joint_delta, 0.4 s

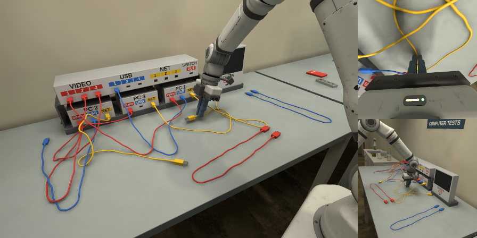R joints 19 32 103 24 49 -110, 585 -104 27, 8 30 -95, -96 26 0, 3. Torso joints 404. Camera 141 381 412, 65 -55 -53, -67 -74 -5

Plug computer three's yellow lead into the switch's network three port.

R506506507510477526519
